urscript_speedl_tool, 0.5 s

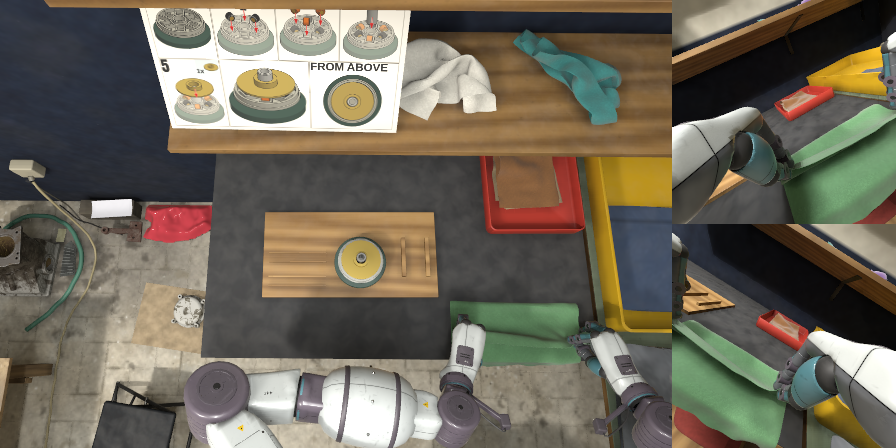R 568 1145 18, -8 97 24, -5 -24 97, 0, tips 20 53 153, 32 63 155, 6 65 153. L 310 1143 37, 21 94 26, -14 29 -95, 0, tips 20 -49 154, 31 -60 154, 5 -61 154. Base. Camera 1209, 0 97 26, 100 0 0

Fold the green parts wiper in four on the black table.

speedl(in_tool([0.005, -0.071, 0.014, -0.30, -0.06, -0.06]), a=5) # right
rq_move(254) # right
set_thumb([0.000, 0.000, 0.000]) # right
set_index([0.000, 0.000, 0.000]) # right
set_middle([0.000, 0.000, 0.000]) # right
speedl(in_tool([0.007, 0.070, 0.011, 0.37, -0.09, 0.30]), a=5) # left
rq_move(255) # left
set_thumb([0.000, 0.000, 0.000]) # left
set_index([0.000, 0.000, 0.000]) # left
set_middle([0.000, 0.000, 0.000]) # left
set_base([0.000, 0.000, 0.000])
